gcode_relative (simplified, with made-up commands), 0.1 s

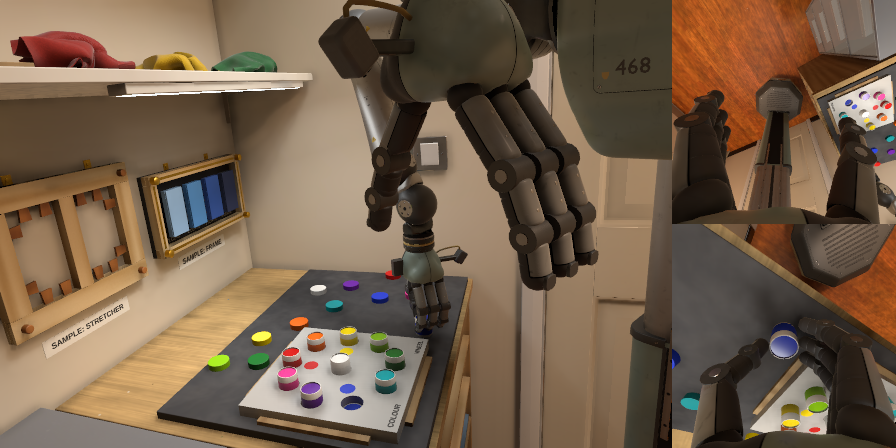R 107 -423 914, -1 1 -100, 37 93 1, 35, tips 0 -27 145, 23 26 147, 0 25 147, -23 25 147. L 485 -24 1264, 0 0 -100, 0 -100 0, 126, tips 0 76 145, 23 -74 147, 0 -74 147, -23 -74 147. Base. Camera 724 175 1357, -56 -79 -27, -80 60 -9

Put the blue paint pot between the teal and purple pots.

T1 G91 G1 X0.3 Y-0.2 Z-0.9 A0.0 B0.0 C0.0 S30.7
T1 M100 (thumb) 0.0 2.1 0.0
